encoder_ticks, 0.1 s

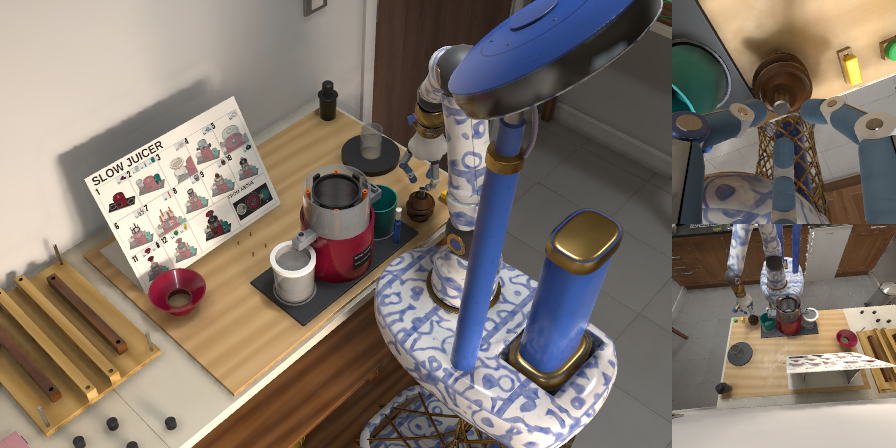R joints 3 12 -34 131 11 40 99, 331 -185 136, 1 0 -100, -80 -60 0, 31, tips 0 -24 147, 21 12 146, -21 12 147. Torso joints 589. Base. Camera -516 971 1433, 49 -50 -72, -71 -71 0
2080,2181,1659,3537,2168,2500,3173,31,0,-24,147,21,12,146,-21,12,147,589,0,0,2048

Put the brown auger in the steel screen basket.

2090,2204,1670,3547,2193,2471,3153,32,0,-24,147,21,11,147,-21,12,147,589,0,0,2048
